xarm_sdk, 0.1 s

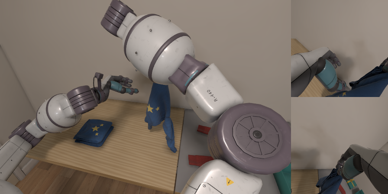R 850 -59 494, 28 -13 -95, 86 -40 31, 0, tips 19 54 151, 30 68 155, 5 68 154. L 798 49 365, 69 -62 -38, -67 -74 0, 61, tips 21 -18 153, 30 -99 154, 6 -99 154. Camera 226 -302 752, 75 37 -56, 42 -91 -4
right.set_servo_cartesian([850.4, -59.4, 493.8, 162.2, -0.2, 65.0])
right.set_gripper_position(0)
right.move_thumb(19.0, 54.4, 150.6)
right.move_index(30.2, 68.0, 154.6)
right.move_middle(5.1, 67.9, 154.4)
left.set_servo_cartesian([798.2, 49.1, 365.3, 179.9, -67.9, -42.0])
left.set_gripper_position(434)
left.move_thumb(21.3, -17.6, 152.9)
left.move_index(29.7, -98.5, 154.5)
left.move_middle(6.2, -99.0, 154.1)

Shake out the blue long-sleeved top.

right.set_servo_cartesian([850.2, -59.5, 494.1, 162.3, -0.1, 65.0])
right.set_gripper_position(3)
right.move_thumb(26.1, 84.2, 135.7)
right.move_index(28.8, 44.3, 143.3)
right.move_middle(6.6, 55.3, 147.8)
left.set_servo_cartesian([798.1, 49.3, 365.4, 179.9, -67.9, -42.0])
left.set_gripper_position(435)
left.move_thumb(21.0, -16.9, 153.1)
left.move_index(29.7, -98.3, 154.4)
left.move_middle(6.2, -98.9, 154.2)
